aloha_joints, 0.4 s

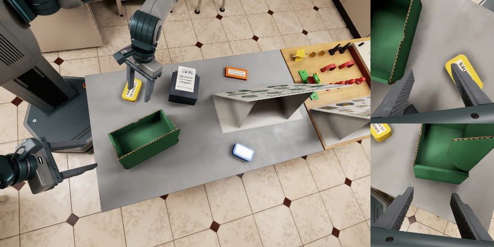R joints 92 33 -77 114 93 -70 8, 561 11 135, 13 51 -85, 97 -25 0, 70. L joints 90 67 -73 125 104 -87 -23, 490 284 114, 9 -29 -95, -99 -14 -5, 71. Torso joints 547. Base. Camera 775 119 769, -11 30 -95, 70 70 14
[1.577, 1.161, -1.267, 2.174, 1.815, -1.523, -0.395, 0.55, 1.610, 0.572, -1.351, 1.996, 1.628, -1.221, 0.132, 0.55, 0.547, 0.000, 0.000, 0.000]

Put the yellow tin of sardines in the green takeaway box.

[1.608, 1.303, -1.247, 2.404, 1.821, -1.534, 0.085, 0.78, 1.611, 0.570, -1.351, 1.992, 1.631, -1.223, 0.129, 0.55, 0.547, 0.000, 0.000, 0.000]
